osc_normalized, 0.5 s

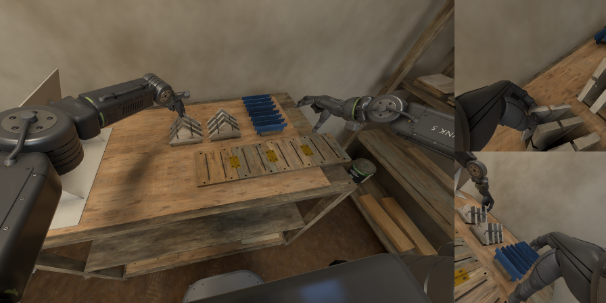R 524 -360 159, 33 31 -89, 85 31 42, 81, tips 12 -11 103, 20 89 104, 5 89 105, -8 33 56, -18 33 50. L 721 56 84, 0 -18 -98, -100 0 0, 7, tips 13 -30 104, 20 -49 106, 5 -49 106, -8 -34 53, -18 -33 48. Base. Head -11 50. Camera 130 -17 526, 63 -12 -77, -19 -98 0

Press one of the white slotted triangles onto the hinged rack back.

[0.000, 0.000, 0.000, 0.000, 0.000, 0.000, -1.00, 0.000, 0.000, 0.000, 0.000, 0.000, 0.000, 0.000, 0.000, 0.000, 0.000, 0.000, 0.000, 0.000, 0.000, 0.000, -0.122, -0.173, 0.461, 0.000, 0.000, 0.000, 1.00, 0.000, 0.000, 0.000, 0.000, 0.000, 0.000, 0.003, 0.008, -0.005, 0.001, 0.001, -0.020, 0.002, -0.001, -0.022, 0.000, 0.000, 0.000, 0.000, 0.000]
